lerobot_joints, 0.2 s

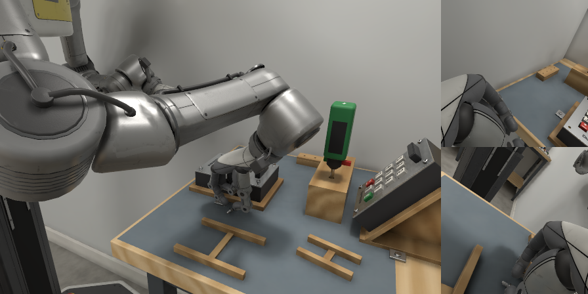R joints 22 41 -35 99 85 -92 -93, 470 -232 897, 3 7 -100, -68 74 3, 4, tips 17 36 122, 19 66 123, 7 47 80, -11 43 71. L joints -10 34 -53 130 -22 -54 108, 399 76 980, 22 -69 -69, -92 -38 9, 3, tips 17 -36 122, 18 -65 124, 7 -47 81, -11 -44 71. Torso joints 919. Base. Camera 365 -743 1230, 15 92 -36, 99 -15 1
{"right_j1.pos": 22.5, "right_j2.pos": 40.9, "right_j3.pos": -34.6, "right_j4.pos": 99.4, "right_j5.pos": 85.0, "right_j6.pos": -91.8, "right_j7.pos": -93.3, "right_grip.pos": 4, "right_thumb_x.pos": 17.4, "right_thumb_y.pos": 36.3, "right_thumb_z.pos": 122.0, "right_index_x.pos": 18.5, "right_index_y.pos": 65.6, "right_index_z.pos": 123.4, "right_middle_x.pos": 6.9, "right_middle_y.pos": 47.3, "right_middle_z.pos": 80.2, "right_ring_x.pos": -10.9, "right_ring_y.pos": 43.1, "right_ring_z.pos": 71.0, "left_j1.pos": -9.6, "left_j2.pos": 34.2, "left_j3.pos": -53.3, "left_j4.pos": 129.9, "left_j5.pos": -22.0, "left_j6.pos": -53.8, "left_j7.pos": 108.2, "left_grip.pos": 3, "left_thumb_x.pos": 17.4, "left_thumb_y.pos": -36.5, "left_thumb_z.pos": 122.0, "left_index_x.pos": 18.5, "left_index_y.pos": -64.7, "left_index_z.pos": 123.7, "left_middle_x.pos": 6.9, "left_middle_y.pos": -47.3, "left_middle_z.pos": 80.5, "left_ring_x.pos": -10.7, "left_ring_y.pos": -43.5, "left_ring_z.pos": 71.3, "t1.pos": 919.1, "forward.pos": 0.0, "left.pos": 0.0, "turn_left.pos": 0.0}

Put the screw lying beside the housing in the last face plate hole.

{"right_j1.pos": 25.3, "right_j2.pos": 39.8, "right_j3.pos": -37.3, "right_j4.pos": 97.5, "right_j5.pos": 84.6, "right_j6.pos": -95.1, "right_j7.pos": -92.6, "right_grip.pos": 4, "right_thumb_x.pos": 17.6, "right_thumb_y.pos": 36.1, "right_thumb_z.pos": 122.0, "right_index_x.pos": 18.5, "right_index_y.pos": 65.4, "right_index_z.pos": 123.3, "right_middle_x.pos": 6.9, "right_middle_y.pos": 47.2, "right_middle_z.pos": 80.0, "right_ring_x.pos": -10.9, "right_ring_y.pos": 43.5, "right_ring_z.pos": 70.6, "left_j1.pos": -9.7, "left_j2.pos": 34.2, "left_j3.pos": -53.4, "left_j4.pos": 130.1, "left_j5.pos": -22.1, "left_j6.pos": -53.8, "left_j7.pos": 108.1, "left_grip.pos": 3, "left_thumb_x.pos": 17.1, "left_thumb_y.pos": -36.0, "left_thumb_z.pos": 121.8, "left_index_x.pos": 18.5, "left_index_y.pos": -64.6, "left_index_z.pos": 123.4, "left_middle_x.pos": 6.8, "left_middle_y.pos": -47.2, "left_middle_z.pos": 80.6, "left_ring_x.pos": -10.4, "left_ring_y.pos": -43.5, "left_ring_z.pos": 71.9, "t1.pos": 919.1, "forward.pos": -0.1, "left.pos": 0.1, "turn_left.pos": 0.0}
